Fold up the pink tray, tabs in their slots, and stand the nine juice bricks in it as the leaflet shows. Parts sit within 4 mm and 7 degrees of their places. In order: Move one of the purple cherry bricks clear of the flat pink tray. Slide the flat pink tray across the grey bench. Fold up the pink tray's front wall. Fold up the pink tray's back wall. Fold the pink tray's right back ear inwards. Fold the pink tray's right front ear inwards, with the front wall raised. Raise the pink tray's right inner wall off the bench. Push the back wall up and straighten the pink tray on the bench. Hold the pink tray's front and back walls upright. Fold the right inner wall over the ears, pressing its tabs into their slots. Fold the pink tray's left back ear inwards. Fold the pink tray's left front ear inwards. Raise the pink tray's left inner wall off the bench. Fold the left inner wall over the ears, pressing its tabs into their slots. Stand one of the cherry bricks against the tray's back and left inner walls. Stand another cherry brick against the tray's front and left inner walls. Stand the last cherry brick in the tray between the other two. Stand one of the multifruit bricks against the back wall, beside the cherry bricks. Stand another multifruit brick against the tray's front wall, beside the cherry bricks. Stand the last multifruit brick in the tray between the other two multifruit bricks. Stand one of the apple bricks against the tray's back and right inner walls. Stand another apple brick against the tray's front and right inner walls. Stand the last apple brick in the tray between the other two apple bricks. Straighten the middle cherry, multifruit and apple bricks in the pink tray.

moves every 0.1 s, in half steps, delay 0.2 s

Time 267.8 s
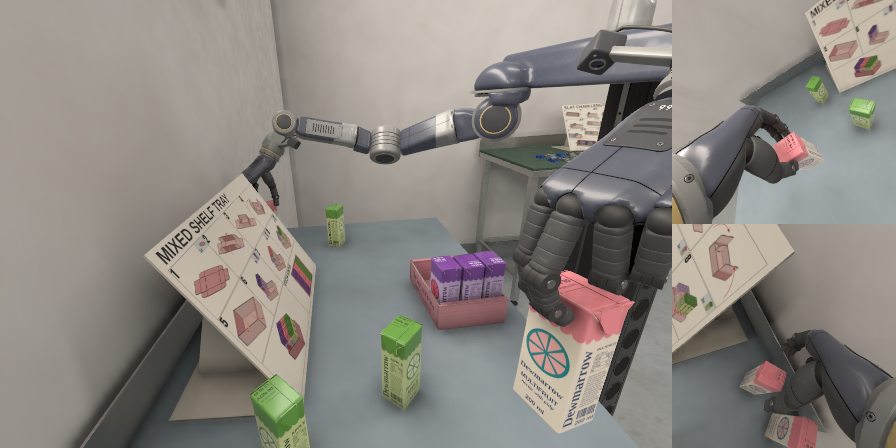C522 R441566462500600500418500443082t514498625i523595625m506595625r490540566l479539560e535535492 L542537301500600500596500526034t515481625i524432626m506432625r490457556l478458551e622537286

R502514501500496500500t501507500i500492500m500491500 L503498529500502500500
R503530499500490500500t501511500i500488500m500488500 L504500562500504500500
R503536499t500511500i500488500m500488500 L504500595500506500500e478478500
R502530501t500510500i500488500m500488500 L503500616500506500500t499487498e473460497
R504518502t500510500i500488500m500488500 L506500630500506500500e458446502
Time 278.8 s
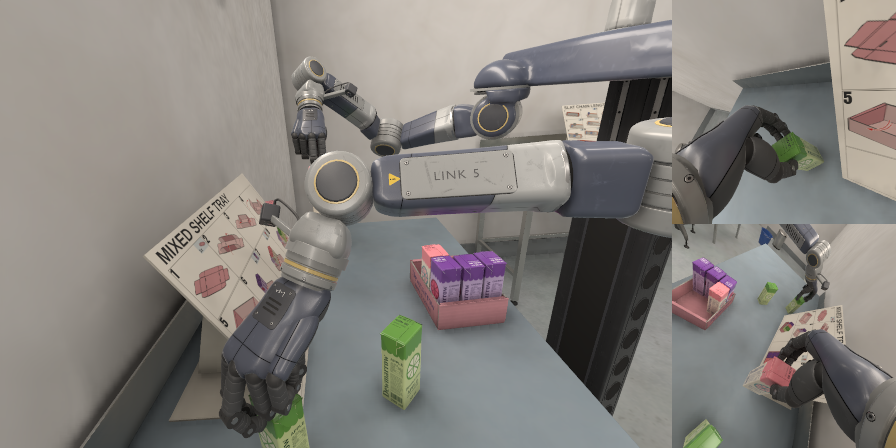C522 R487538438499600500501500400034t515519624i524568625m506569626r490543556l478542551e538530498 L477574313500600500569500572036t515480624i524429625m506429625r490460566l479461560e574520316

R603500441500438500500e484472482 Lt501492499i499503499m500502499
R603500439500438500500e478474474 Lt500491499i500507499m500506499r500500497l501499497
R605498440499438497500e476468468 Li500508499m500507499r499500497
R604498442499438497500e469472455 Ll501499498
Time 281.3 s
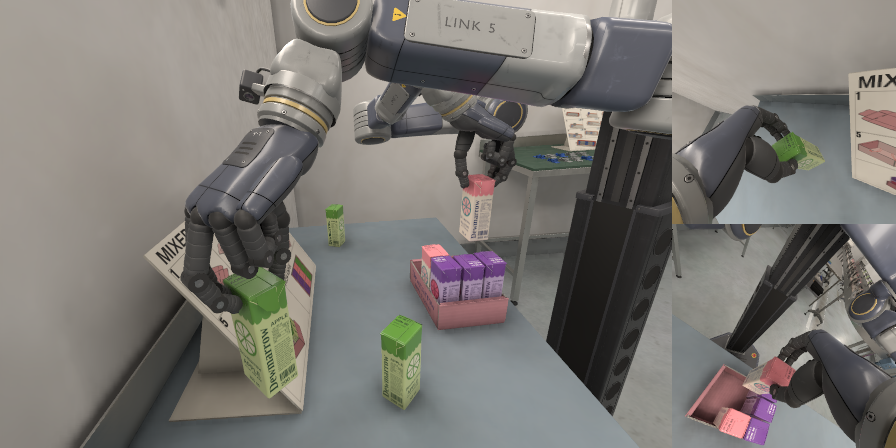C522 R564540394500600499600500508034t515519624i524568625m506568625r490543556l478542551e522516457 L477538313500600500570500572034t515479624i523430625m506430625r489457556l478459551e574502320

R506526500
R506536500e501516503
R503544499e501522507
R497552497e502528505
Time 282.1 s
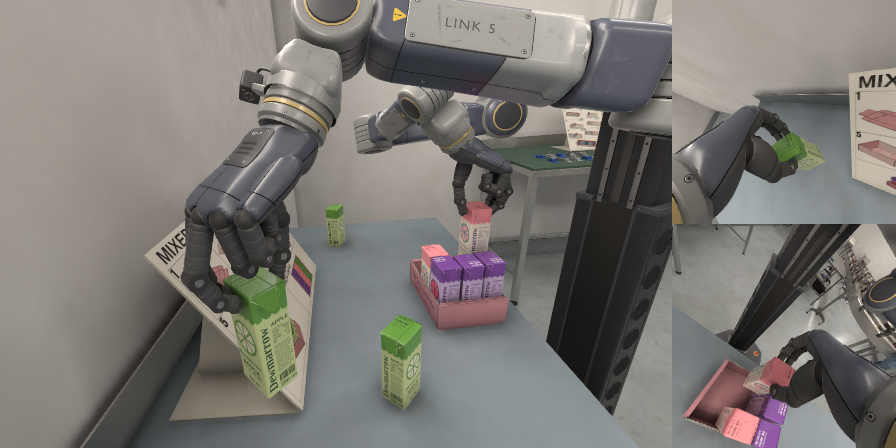C522 R563555393500600500600500508034t515519624i524568625m506568625r490543556l478542551e523524459 L478538313500600500569500572034t515479624i523430625m506430625r489457556l478459551e574502320

R507544505495500496500
R508540506495500496500e507526514
R509536504497500497500e506520511
R507528503e505518509
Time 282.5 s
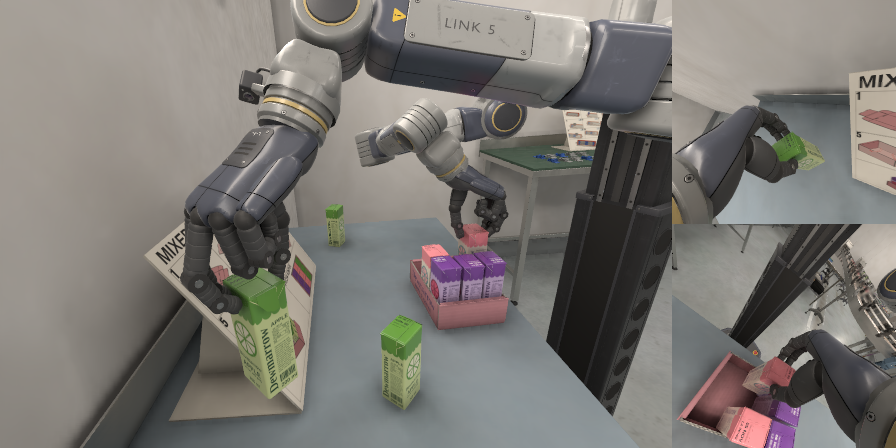C522 R563566393503600498600497508034t515519624i524568625m506568625r490543556l478542551e524532461 L477538313500600500569500572034t516479624i523430625m506430625r489457556l478459551e574502320

R506522502e504514506
hold
R504500500
R504498500498500499500
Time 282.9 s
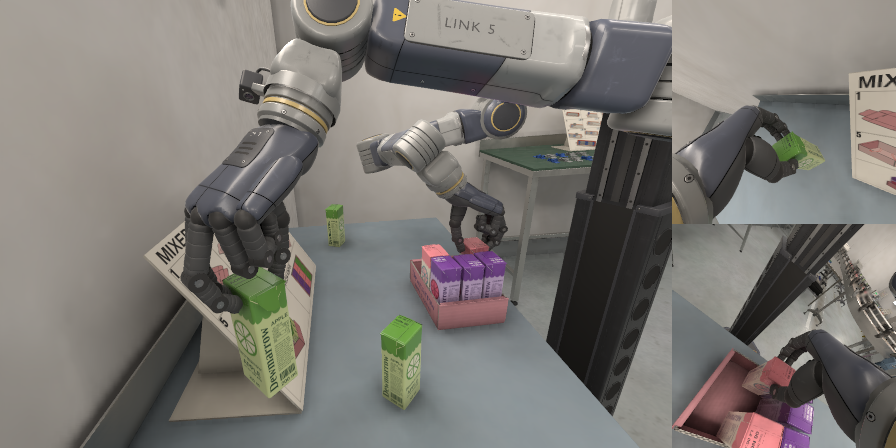C522 R564572394505600497600496508034t515519624i524568625m506568625r490543556l478542551e525536463 L477538313500600500569500572034t516479624i523430625m506430625r489457556l478459551e574502320

hold
R502498501t501509499i499495499m500496499
Rt500503500i500498500m500499500
Rt500499500i500501500m500501500
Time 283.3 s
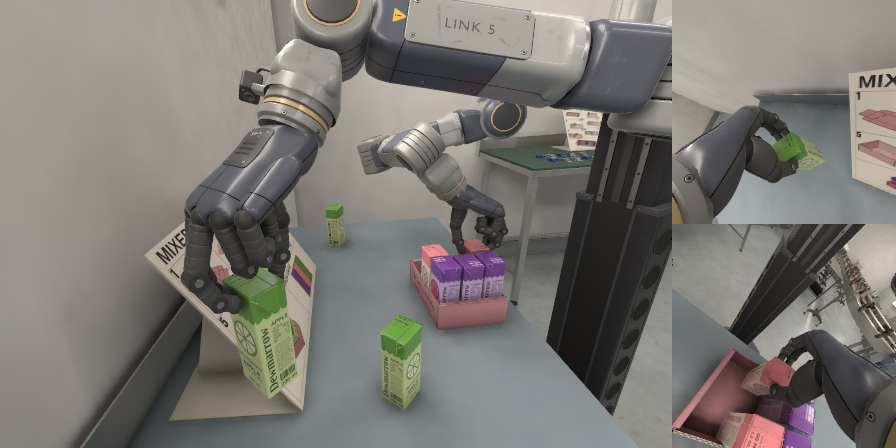C522 R564573394505600496600495508034t515519624i524568625m506568626r490543556l478542551e525536463 L477538313500600500569500572034t516479624i523430625m506430625r489457556l478459551e574502320

Rt500498500i500502500m500502500
Rt500497500i500503500m500503500
Rt500496500i500504500m500504500
R502500501t500490500i500513500m500513500r500498503l501498502
Rt500487500i500517500m500517500r500499503l501497503
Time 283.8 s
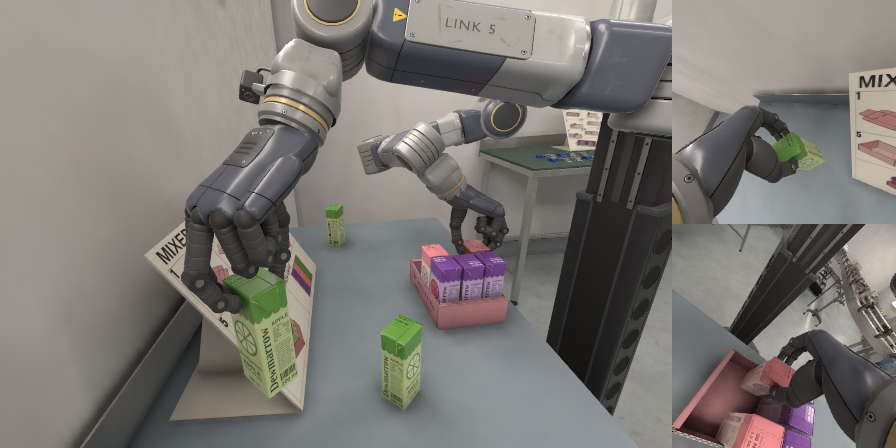C522 R564573394505600496600495508039t515517625i524571626m506571626r490543556l478542551e525536463 L478538313500600500569500572034t516479624i523430625m506430625r489457556l478459551e574502320

Rt500491500r500498506l500498505
hold
Rl500500502
Rr500500502l501500502 Lt500489497i500504499
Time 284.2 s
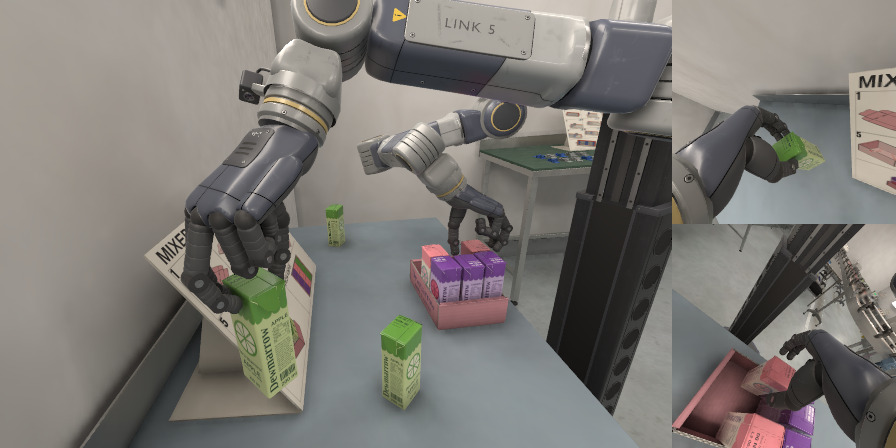C522 R564573394505600496600495508068t515505625i524587626m506587626r490541560l479539554e525537463 L478538313500600500569500572034t516479624i523430625m506430625r489457556l478459551e574502320

Rr500500502
Rr500500502
R502494501r500500502l500500502
R501472503500502500500
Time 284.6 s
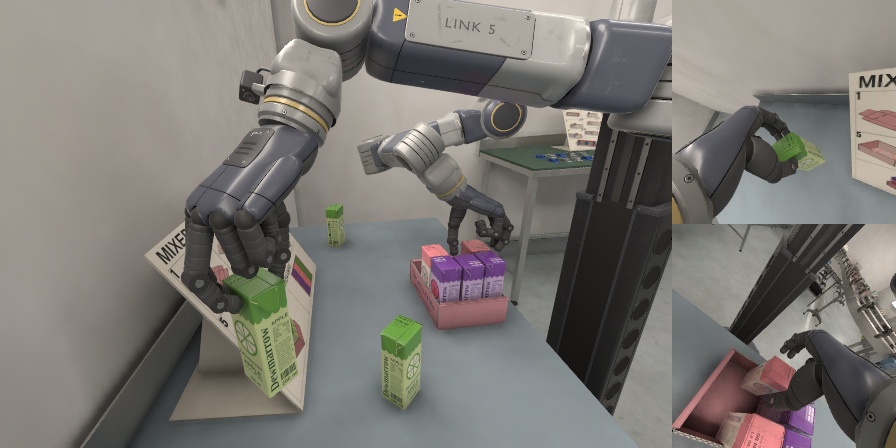C522 R564573394505600496600495508070t515504625i524589626m506589626r490541564l479539557e525537463 L478538313500600500569500572034t516479624i524429625m506430625r489457556l478459551e574502320

R495452507502504501500
R476460522502516501500e500480530
R453478539500530500500e512490570
R432490558501544498500e527504596
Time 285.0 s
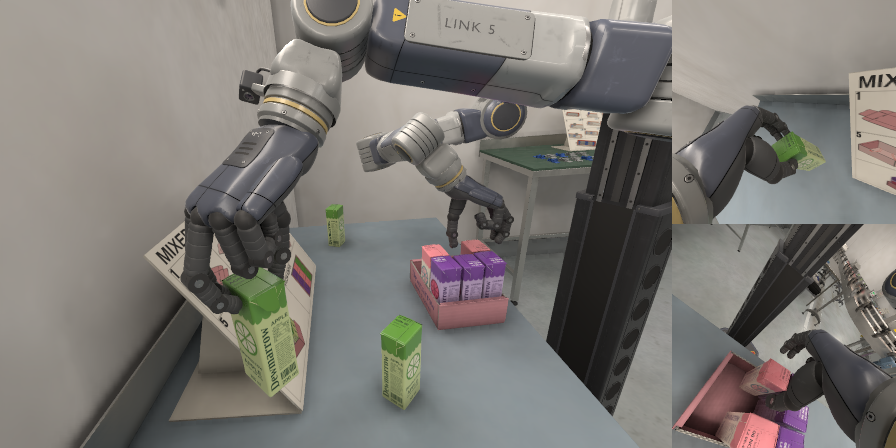C522 R564569394505600496600495507070t515504625i524589626m506589626r490541565l479539559e525534464 L477538313500600500569500572034t516479624i524429625m506430625r489457556l478459551e574502320

R416498571503554499500e541506610
R407500578503560499500e550504608
R404500579502562501500e556504595
R402500578502562501500e556502580
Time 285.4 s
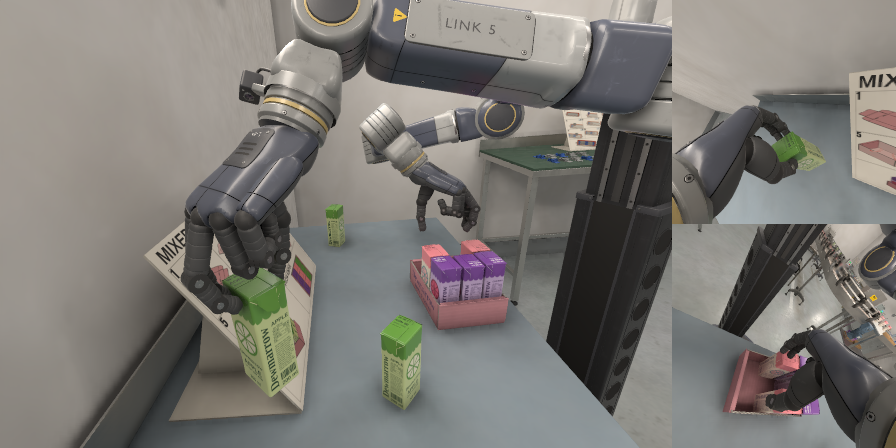C522 R549565406504600496597495474070t515504625i524589626m506589626r490541566l479539559e531534484 L477538313500600500569500572034t516479624i524429625m506430625r489457556l478459551e574502320

R403500577503562499500e550498562
R403500577503562499500e543496548
R403500577504562502500e538494540
R405498577504562502500e531492530
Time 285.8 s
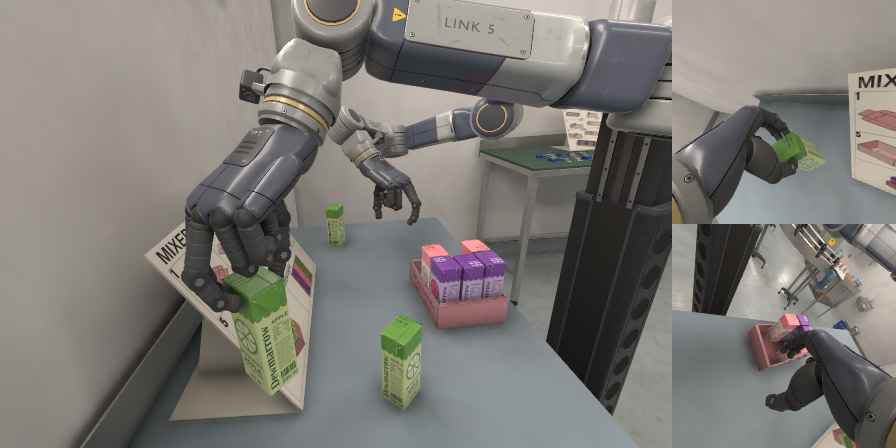C522 R526565424503600495573494432070t515504625i524589626m506589626r490541566l479539559e543534503 L478538313500600500569500572034t516479624i524429625m506430625r489457556l478459551e574502320

R403498577502562501500e523490523
R403498577502560501500e514490514
R403498577504560502500e507488509
R403498577504562502500e502486505
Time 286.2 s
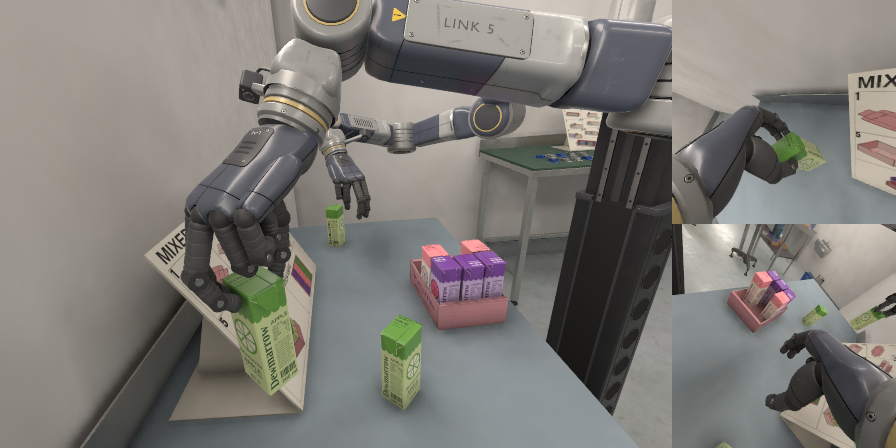C522 R504565441502600495533495406070t515504625i524589626m506589626r490541566l479539559e551533511 L477538313500600500569500572034t516479624i524429625m506429625r489457556l478459551e574502320

R403498577502562501500e496484500
R404498575502562501500e489482495 Lt500490499m499506498
R404500575504562500500e481482488
R402498574504562502500e476480484
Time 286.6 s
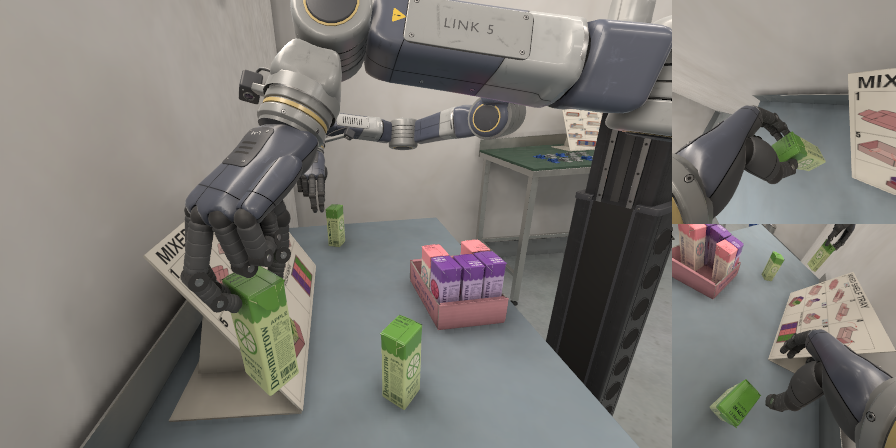C522 R484565457501600497492497400070t515504625i524589626m506589626r490541566l479539559e553530512 L477538313500600500569500572034t516479624i524429625m506430625r489457556l478459551e574502320

R403496572504562502500e471480477
R404498570502562501500e459478468
R407498567502558501500e453476457
R426498554504546502500e458478456
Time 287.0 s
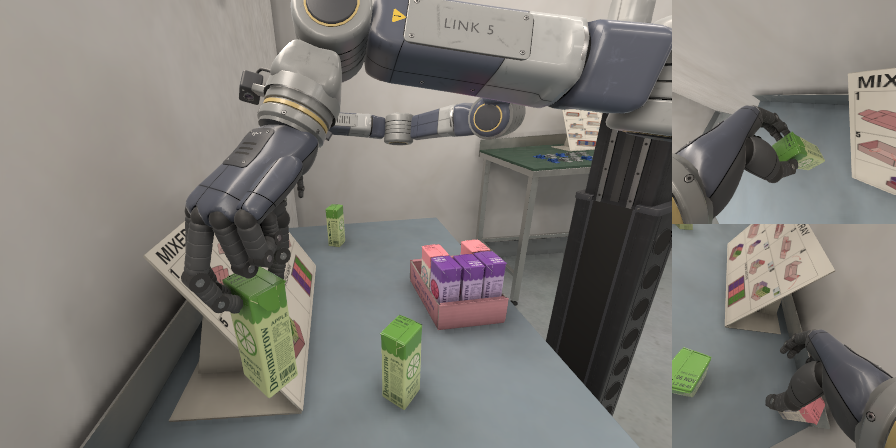C522 R459566477501600498441499419070t515504625i524589626m506589626r490541566l479539559e548526509 L477538313500600500569500572034t515479624i524430625m506430625r489457556l478459551e574502320

R448496537504534502500
R467496521504522502500
R480496511501512503500
R492498503501506503500
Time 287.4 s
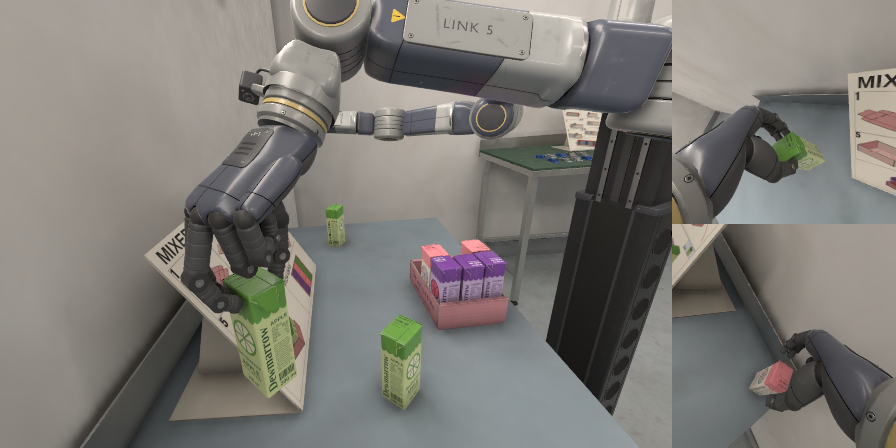C522 R442566491501600499416500446070t515504625i524589626m506589626r490541566l479539559e539521501 L477538313500600500569500572034t515479624i524430625m506430625r489457556l478459551e574502320

R501498498502502501500
hold
hold
hold
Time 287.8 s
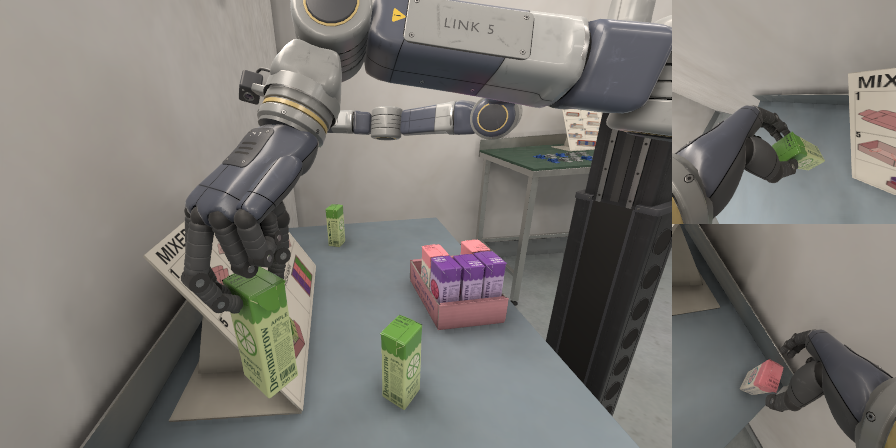C522 R439566493500600500413500451070t515504625i524589626m506589626r490541566l479539559e537520499 L477538313500600500569500572034t515479624i524430625m506430625r489457556l478459551e574502320

hold
R504496495
hold
R506496496
hold
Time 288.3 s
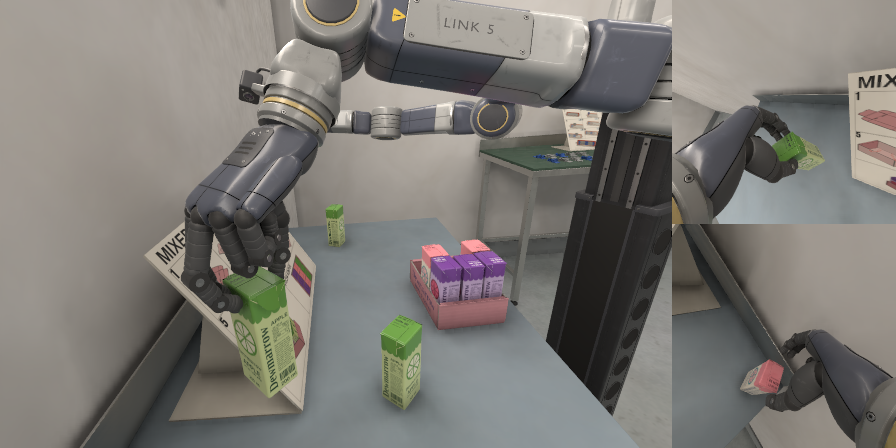C522 R439566492500600500413500451070t515504625i524589626m506589626r490541566l479539559e537520499 L477538313500600500569500572034t515479624i524430625m506430625r489457556l478459551e574502320

hold
Lt499489498
R503506499500498500500
R502522496500492500500
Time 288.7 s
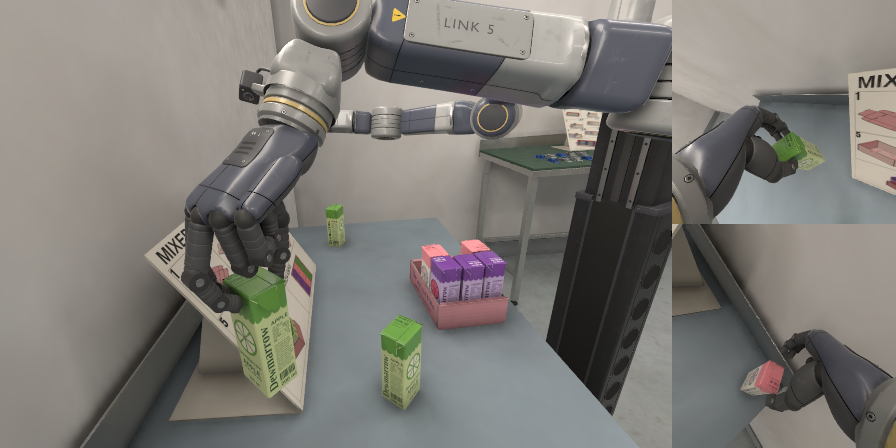C522 R439566492500600500413500451070t515504625i524589626m506589626r490541566l479539559e538520499 L477538313500600500569500572034t515479624i524430625m506430625r489457556l478459551e574502320

R502532496500490500500
R503532499
R505522498
R507510499
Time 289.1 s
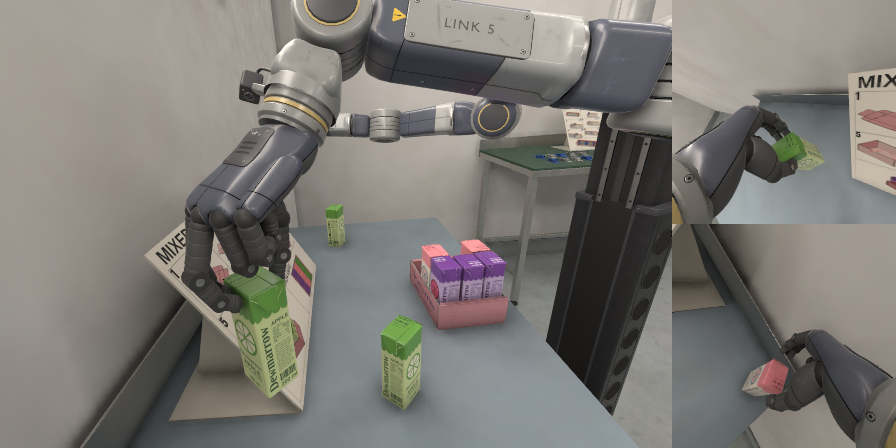C522 R439570492500600500415500447070t515504625i524589626m506589626r490541566l479539559e536522496 L477538313500600500569500572034t514479624i524430625m506430625r489457556l478459551e574502320

hold
hold
hold
Rt500507500i500492500m500492500
